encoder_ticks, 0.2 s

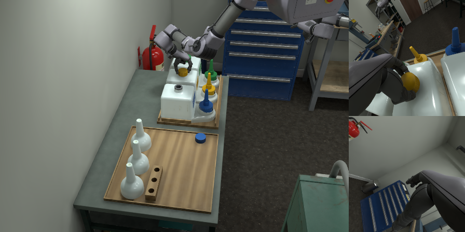R joints -47 32 135 137 30 -135, 309 -300 329, 56 -32 -77, 83 26 49, 96, tips 15 -12 123, 26 105 124, 5 106 125, -16 106 122, -40 102 103. L joints 8 28 76 64 -92 -100, 390 379 195, 1 0 -100, 5 100 0, 44, tips 14 -18 124, 23 -77 125, 5 -76 125, -12 -43 55, -28 -40 50. Torso joints 790. Base. Camera -1146 997 1234, 73 -27 -63, -36 -93 -1
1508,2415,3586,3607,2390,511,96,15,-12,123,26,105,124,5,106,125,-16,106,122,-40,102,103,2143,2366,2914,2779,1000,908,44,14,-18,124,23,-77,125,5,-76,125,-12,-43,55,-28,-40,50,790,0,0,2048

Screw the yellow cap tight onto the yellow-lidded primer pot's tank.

1508,2416,3586,3609,2391,511,96,15,-12,123,26,105,124,5,106,125,-16,106,122,-40,102,103,2201,2334,2852,2716,901,775,29,19,-58,111,21,-55,120,5,-55,118,-12,-42,56,-27,-39,51,790,0,0,2048
